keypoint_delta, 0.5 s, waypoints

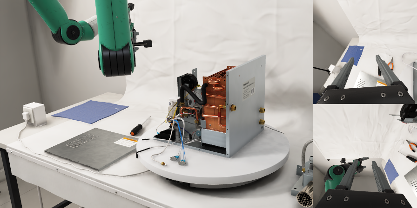R -89 190 1391, 19 8 98, -10 99 -6, 44. L -148 217 1641, -2 59 81, 94 30 -19, 68. Base. Camera 689, -2 30 95, 100 6 0

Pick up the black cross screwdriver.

R475478529478481499491481507 L505469530528517466518568455
